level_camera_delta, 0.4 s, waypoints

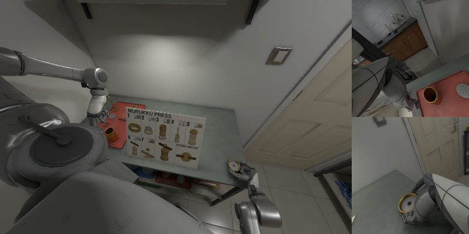R 333 668 246, -46 53 71, 84 1 54, 37, tips 13 15 134, 17 87 136, 7 48 68, -11 46 60. L -397 484 417, 0 100 3, 6 -3 100, 73, tips 11 -6 134, 26 -96 136, 6 -95 135, -11 -44 72. Base. Head 32 47. Camera 684, 0 73 68, 100 0 0

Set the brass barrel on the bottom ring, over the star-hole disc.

R500503500500500499485t504527495i502472495m500500500r500500500 L484584515496501499500t500500500i500500500m500500500r500500500 B500500500
